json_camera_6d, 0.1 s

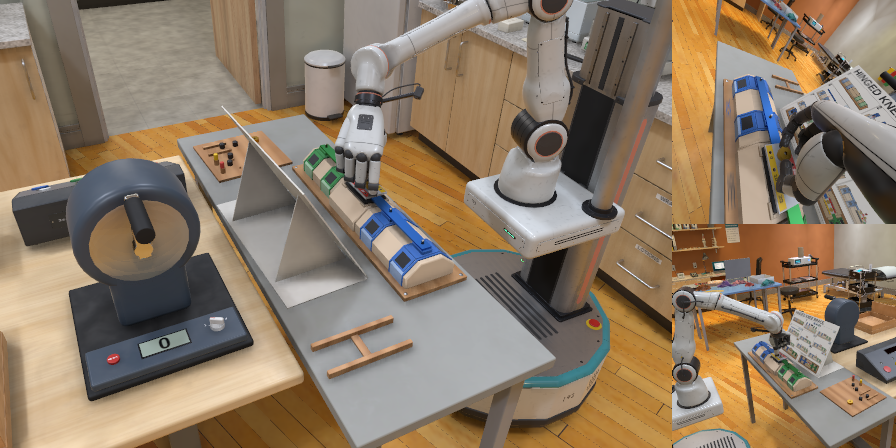R 80 -81 1363, -1 83 56, -19 55 -81, 5, tips 16 46 154, 32 84 156, 9 62 100, -14 58 89, -31 57 79. Base. Camera 825, 2 -81 -59
{"arm": {"position": [0.080, -0.081, 1.363], "rotation": [0.982, 0.111, -0.154, -0.190, 0.551, -0.813], "gripper": 0.005, "thumb": [0.016, 0.046, 0.154], "index": [0.032, 0.084, 0.156], "middle": [0.009, 0.062, 0.100], "ring": [-0.014, 0.058, 0.089], "little": [-0.031, 0.057, 0.079]}, "base": [0.000, 0.000, 0.000]}

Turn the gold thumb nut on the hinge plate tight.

{"arm": {"position": [0.080, -0.081, 1.363], "rotation": [0.982, 0.111, -0.154, -0.190, 0.551, -0.813], "gripper": 0.000, "thumb": [0.025, 0.050, 0.153], "index": [0.027, 0.080, 0.154], "middle": [0.009, 0.062, 0.100], "ring": [-0.014, 0.058, 0.089], "little": [-0.030, 0.057, 0.079]}, "base": [0.000, 0.000, 0.000]}
